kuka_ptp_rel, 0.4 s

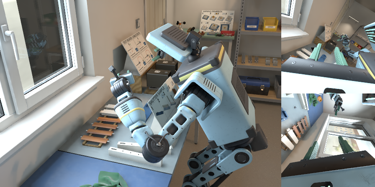R joints 50 63 11 122 -48 59 34, 430 -254 393, 30 95 -11, -30 20 93, 66. L joints 67 64 -8 123 -52 47 -15, 459 208 421, 33 -94 -3, -90 -33 29, 44. Torso joints 359. Base. Camera -81 1416 914, 32 -85 -42, -94 -34 -3

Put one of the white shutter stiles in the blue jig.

R: PTP_REL {A1 0.31, A2 -8.35, A3 -5.08, A4 -2.02, A5 7.37, A6 -11.12, A7 8.71}
L: PTP_REL {A1 -10.67, A2 -10.28, A3 -5.68, A4 1.95, A5 -7.93, A6 -22.74, A7 -0.80}
